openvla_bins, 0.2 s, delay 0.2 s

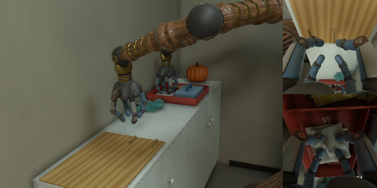R 169 -19 2073, 4 96 29, 28 27 -92, 48, tips 0 -33 179, 34 0 179, 0 35 179, -35 1 179. L -47 99 1369, 11 89 44, -93 25 -26, 52, tips 0 36 179, 36 0 179, 0 -36 179, -35 0 179. Base. Camera 1391, -4 -96 -29

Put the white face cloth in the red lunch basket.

129 128 128 128 128 128 70 128 127 128 128 128 128 128 128 128 128 128 128 128 128 128 128 128 128 67 128 128 128 128 128 128 128 128 128 128 128 128 128 128 128
